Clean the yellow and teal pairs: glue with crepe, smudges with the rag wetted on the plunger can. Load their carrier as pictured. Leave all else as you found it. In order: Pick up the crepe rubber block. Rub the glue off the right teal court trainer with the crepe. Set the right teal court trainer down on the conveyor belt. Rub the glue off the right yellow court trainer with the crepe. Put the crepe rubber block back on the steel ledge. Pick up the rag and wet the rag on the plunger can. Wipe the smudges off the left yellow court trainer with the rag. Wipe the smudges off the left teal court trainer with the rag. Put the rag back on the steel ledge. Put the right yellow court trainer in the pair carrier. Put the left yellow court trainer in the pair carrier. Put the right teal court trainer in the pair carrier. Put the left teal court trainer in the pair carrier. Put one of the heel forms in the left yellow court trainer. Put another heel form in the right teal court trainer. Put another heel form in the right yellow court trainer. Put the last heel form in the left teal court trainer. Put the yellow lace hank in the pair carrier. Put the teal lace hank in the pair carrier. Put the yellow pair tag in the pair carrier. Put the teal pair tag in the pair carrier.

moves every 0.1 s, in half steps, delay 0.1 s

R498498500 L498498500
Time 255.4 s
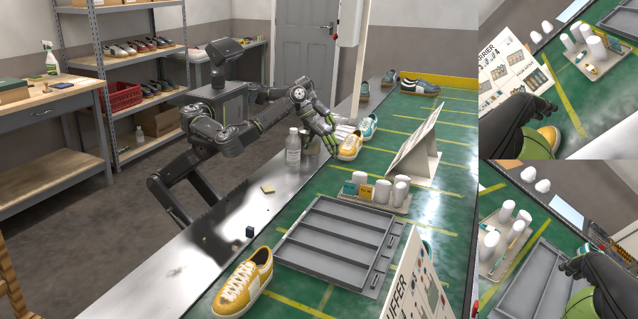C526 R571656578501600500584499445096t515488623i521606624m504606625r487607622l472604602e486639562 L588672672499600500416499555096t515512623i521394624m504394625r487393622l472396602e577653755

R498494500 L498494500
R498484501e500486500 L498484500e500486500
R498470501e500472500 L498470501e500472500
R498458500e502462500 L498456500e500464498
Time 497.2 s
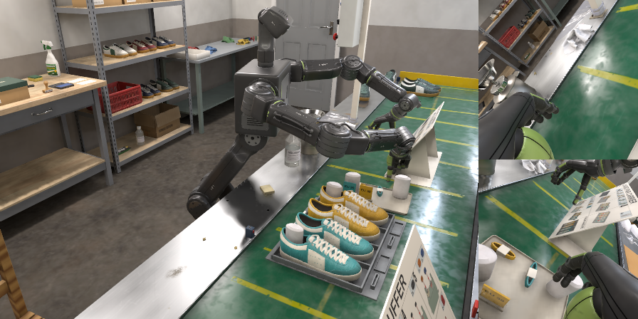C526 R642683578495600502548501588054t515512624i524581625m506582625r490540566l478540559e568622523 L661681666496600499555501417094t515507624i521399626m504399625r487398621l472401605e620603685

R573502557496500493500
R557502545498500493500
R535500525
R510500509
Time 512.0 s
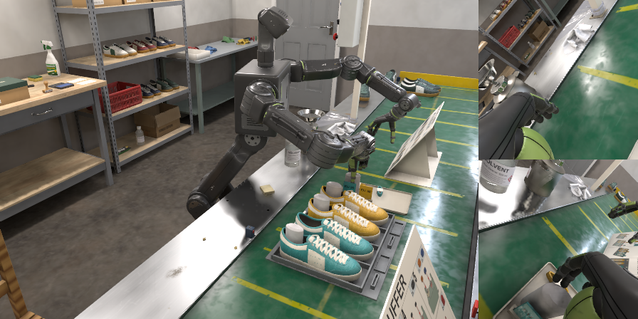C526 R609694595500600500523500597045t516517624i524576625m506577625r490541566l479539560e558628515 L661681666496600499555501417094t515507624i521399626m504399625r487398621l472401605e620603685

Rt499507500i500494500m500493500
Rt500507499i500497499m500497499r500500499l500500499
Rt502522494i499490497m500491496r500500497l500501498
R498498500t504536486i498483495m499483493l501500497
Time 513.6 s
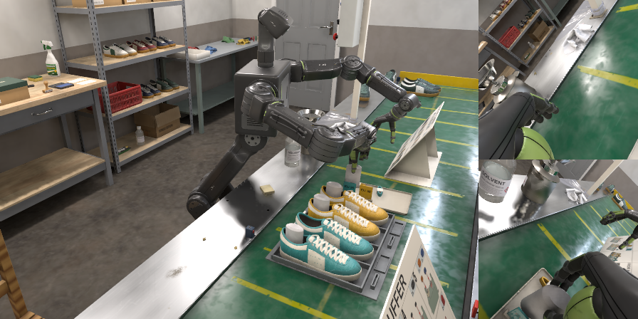C526 R608679595500600500523500597028t515525624i524568625m506569625r490542556l478542551e558620513 L661681666496600499555501417094t515507624i521399626m504399625r487398621l472401605e620603685

R463408475500504500500t502522493i499489497m500490496
R443426462500506502500m500489496
R427446452500508502500t502523493i498488497m499488496e428468456
R419462445500508500500e410476454
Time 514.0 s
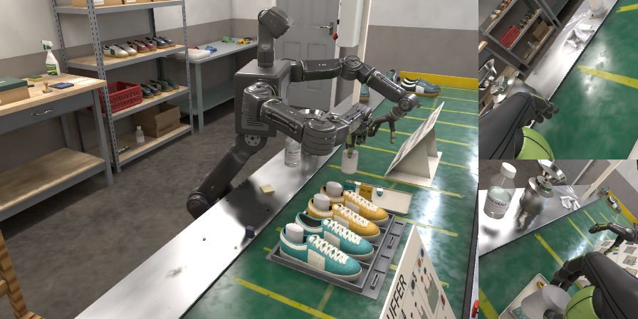C526 R598663587500600500528500596027t515526624i524568625m506569625r490543556l478542551e546612504 L661681666496600499555501417094t515507624i521399626m504399625r487398621l472401605e620603685

R416474441500508500500e397482457
R417482437500510502500t502522494m500489497
R421484434500510502500t502521494i499489497m500490497
R427488429500510500500t502519495i499490498m500491497
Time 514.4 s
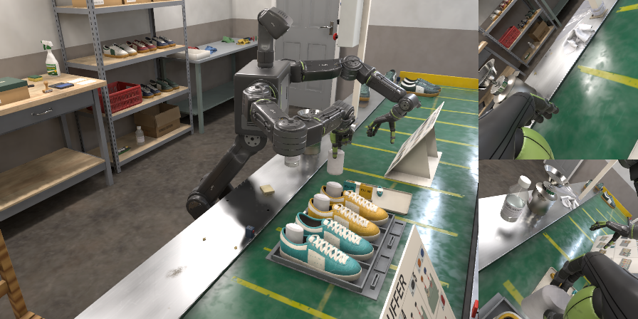C526 R580658573501600500534500594027t515526624i523568625m506568625r490543556l478542551e522609496 L661681666496600499555501417094t515507624i521399626m504399625r487398621l472401605e620603685

R430494423500510502500t502518495i499491498
R433498418500508502500t501517496m500492497
R440500416500508500500t501516496
R445504413500510500500t501515497i499492498m500493498
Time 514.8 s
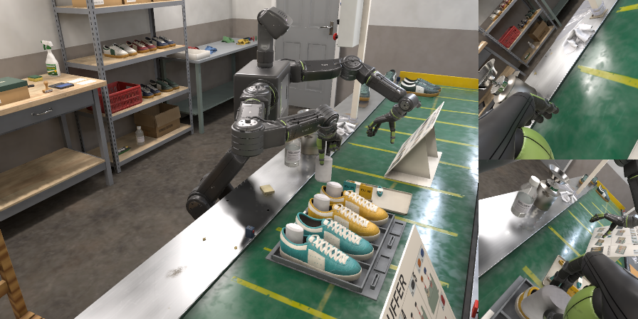C526 R566658555501600500541499591028t515525624i524568625m506568625r490543556l478542551e493608496 L661681666496600499555501417094t515507624i521399626m504399625r487398621l472401605e620603684

R450508410500510502500i499493498
R454510409500508502500t501514497m500494498
R456510409498508501500
R456514409498510501500t501513497i499494498
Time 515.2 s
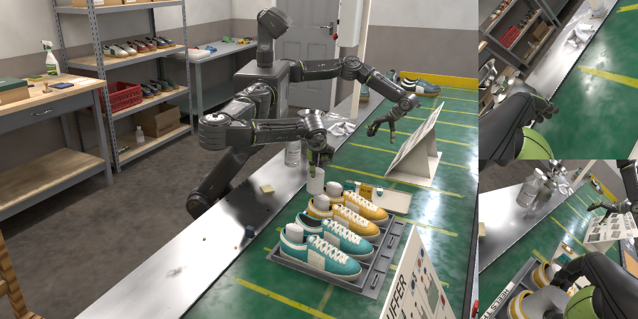C526 R556660536500600500547499588028t515525624i524568625m506568625r490543556l478542551e473606503 L661681666496600499555501417094t515507624i521399626m504399625r487398621l472401605e620603684

R459518414498508500500m500494498e455502524
R471528442498506500500
R486538474t501514497i499493499
R496532493t501515496m500493498
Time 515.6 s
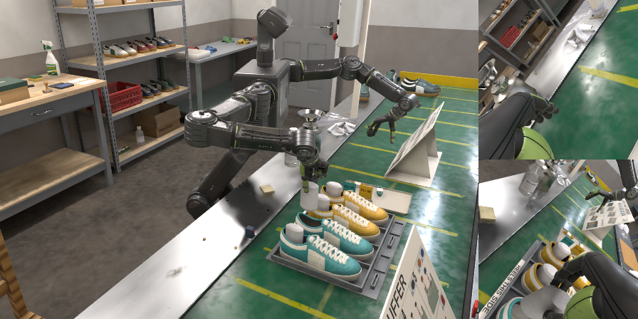C526 R549666522500600500551500586028t515525624i523568625m506569625r490543556l478542551e467605507 L661681666496600499555501416094t515507624i521399626m504399625r487398621l472401605e620603684

Ri499492498
hold
Rt501513497i499493498
hold
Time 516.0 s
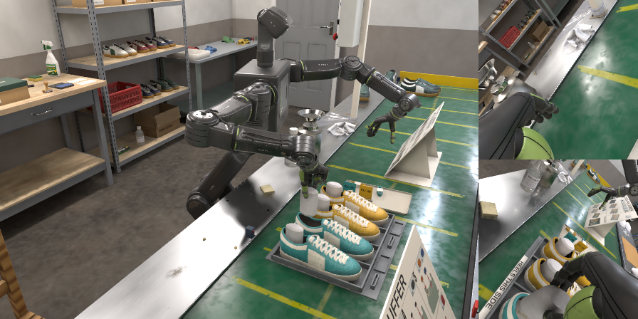C526 R550668522500600500551500586028t515525624i523568625m506569625r490543556l478542551e467605507 L661681666496600499555501416094t515507624i521399626m504399625r487398621l472401605e620603684

hold
R499496504
R501496506
hold
hold
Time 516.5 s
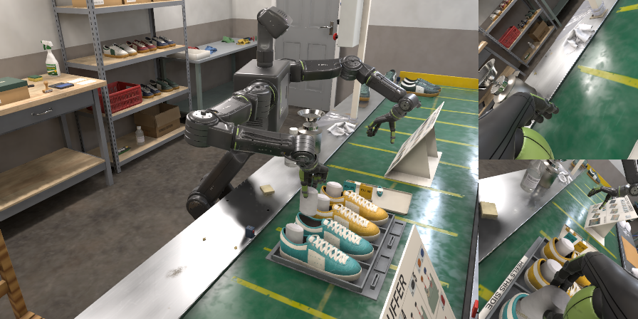C526 R550668522500600500551500586028t515525624i523568625m506569625r490543556l478542551e467605507 L661681666496600499555501417094t515507624i521399626m504399625r487398621l472401605e620603684

hold
R500520498500502498500
R503544495499502498500
R503562497499502498500
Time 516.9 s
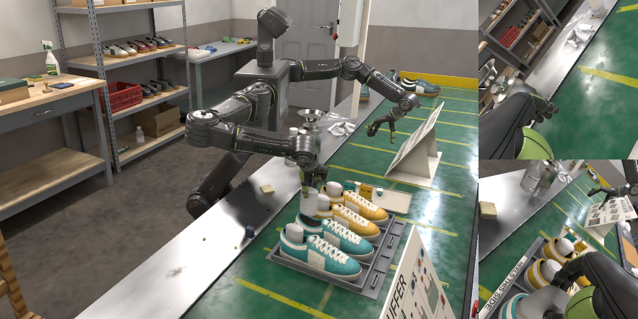C526 R550671522501600500551500586028t515525624i523568625m506569625r490543556l478542551e468605506 L661681666496600499555501417094t515507624i521399626m504399625r487398621l472401605e620603684

R502568500
R500562502
R498548501498500500500t501514496
R498534501
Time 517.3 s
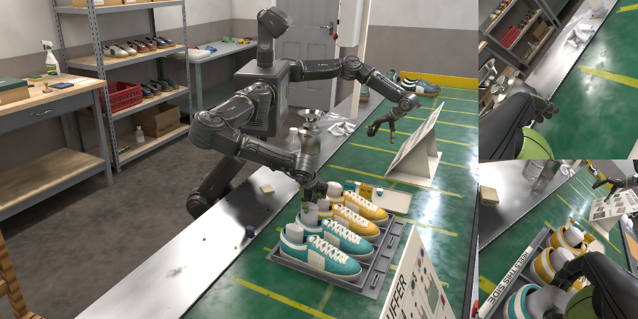C526 R550685521501600500552500586028t515525624i523568625m506569625r490543556l478542551e473606504 L661681666496600499555501416094t515507624i521399626m504399625r487398621l472401605e620603684

R500524502
R500510502t501516496i499492498
R497502503t501518496i499491498m500491497
Rt502520494i499490497m500490496
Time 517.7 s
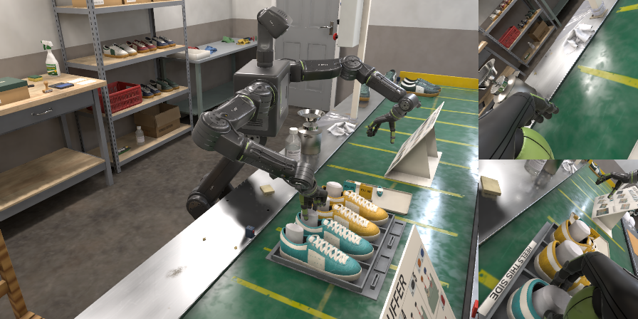C526 R551689521502600499552500586028t515525624i523568625m506569625r490543556l478542551e474606503 L661681666496600499555501417094t515507624i521399626m504399625r487398621l472401605e620603684

Rt502521494
R500498502t503520495
Ri499491498
hold
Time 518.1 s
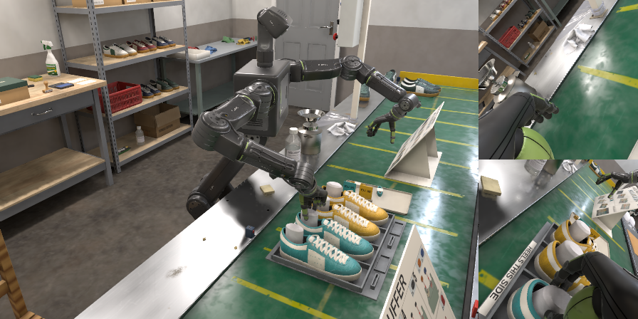C526 R551689521502600499552500586027t515525624i524567625m507568625r490543556l478542551e474606503 L661681666496600499555501417094t515507624i521399626m504399625r487398621l472401605e620603684

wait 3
R500498502
hold
Rt502519495m499491497
R497498503t501509498i499496499m500496499
R495500503t500499500i500501500m501500500
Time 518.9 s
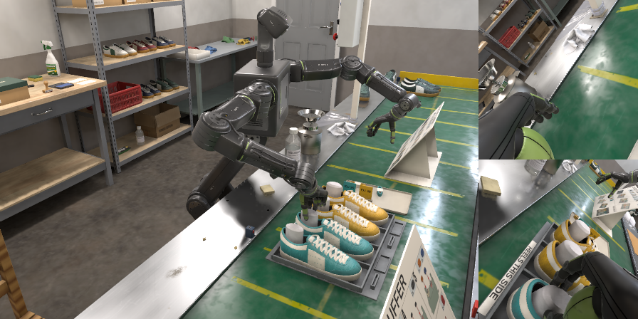C526 R551689521502600499552500586028t515525624i524568625m506569625r490543556l478542551e474606503 L661681666496600499555501416094t515507624i521399626m504399625r487398621l472401605e620603684

R495502503t500498500i500502500m500502500
Rt500496500i500504500m500504500
Rt500489500i500512500m500511500r500498502l500499502
Rt500489500m500511500r500499504l500499503
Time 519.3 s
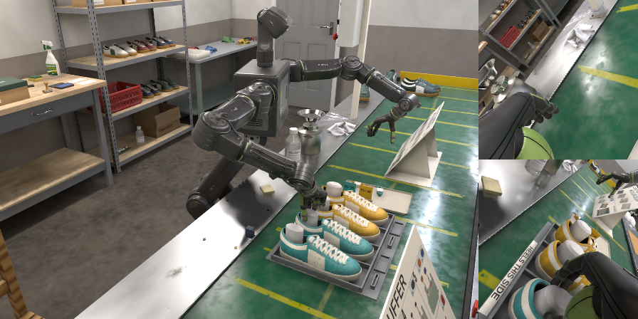C526 R550690521502600499552500586039t515519624i524574625m507574625r490543556l478542551e474606503 L661681666496600499555501417094t515507624i521399626m504399625r487398621l472401605e620603684

Rr500498507l501498506
Rt500498500m499502500l501499504
Rr500500504l500500503
Rr500500502l500500502
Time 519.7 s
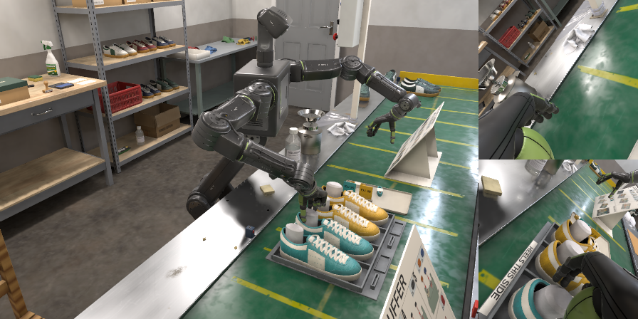C526 R550689522502600499552500586054t515512624i524581625m506581625r490541563l478540557e474606503 L661681666496600499555501417094t515507624i521399626m504399625r487398621l472401605e620603684

Rr500500502
R500496502r500500502
Rr500500502l501500501
R500494502r500499501
R499478504
R499452504l500499501
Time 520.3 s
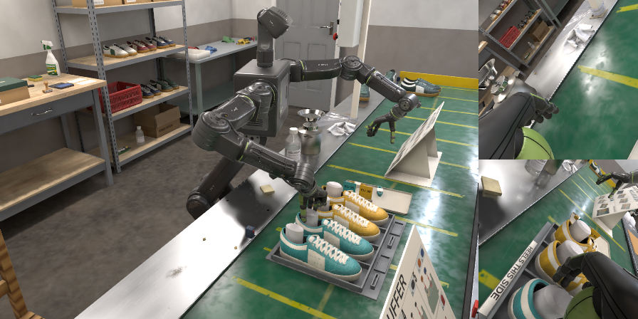C526 R550689522502600499552500586053t515513624i524581625m506581625r490540566l479540559e473606503 L661681666496600499555501417094t515507624i521399626m504399625r487398621l472401605e620603684

R513434513500508500500
R538430532500520500500
R559440547502528500500
R571456554502532500500
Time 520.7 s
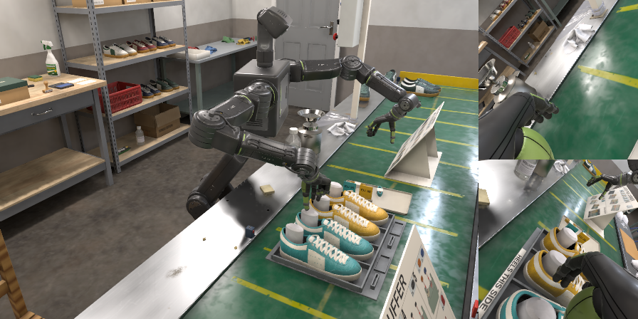C526 R556676526502600499560500580053t515513624i524581625m506581625r490540566l478539560e473605503 L661681666496600499555501417094t515507624i521399626m504399625r487398621l472401605e620603684

R577468558502536500500
R576470560502538500500
R574472561502536500500
R571476562502536500500
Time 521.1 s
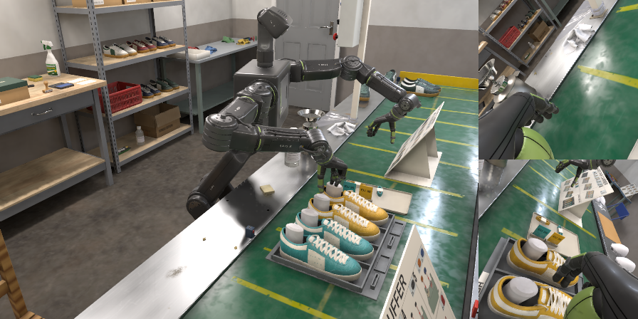C526 R573669537500600499579500562053t515513624i524581625m506581625r490540566l478539560e487607498 L661681666496600499555501416094t515507624i521399626m504399625r487398621l472401605e620603684

R568482566502538500500
R568490568502538500500
R566500569500538500500e623516493
R561510572500538500500
